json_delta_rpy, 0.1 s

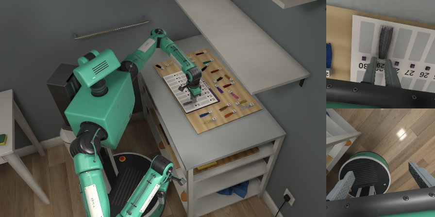R 425 -254 104, 1 -1 -100, -1 -100 1, 110. L 412 405 42, -1 -1 -100, -63 78 0, 17. Base. Camera 689 -875 1389, -24 64 -73, 96 28 -7

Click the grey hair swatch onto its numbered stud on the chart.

{"left": {"position": {"x": -0.5, "y": 0.5, "z": -4.6}, "grip": 0.00}}
